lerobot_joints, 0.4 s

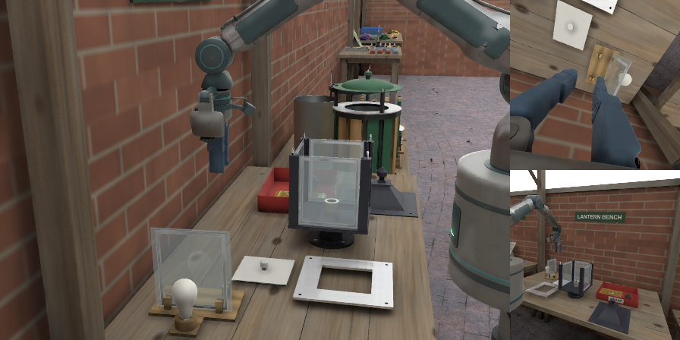R joints -14 49 76 0 55 3, 679 162 324, 1 0 -100, -19 98 0, 30. Torso joints 327. Base. Camera 169 1271 684, 34 -90 -29, -94 -35 -1
{"j1.pos": -14.1, "j2.pos": 48.5, "j3.pos": 75.6, "j4.pos": -0.2, "j5.pos": 55.2, "j6.pos": 3.2, "grip.pos": 33, "t1.pos": 327.1, "forward.pos": 0.0, "left.pos": 0.0, "turn_left.pos": 0.0}

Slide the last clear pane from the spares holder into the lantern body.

{"j1.pos": -20.9, "j2.pos": 58.0, "j3.pos": 61.2, "j4.pos": 0.3, "j5.pos": 60.1, "j6.pos": 9.2, "grip.pos": 33, "t1.pos": 327.1, "forward.pos": 0.0, "left.pos": 0.1, "turn_left.pos": 0.0}
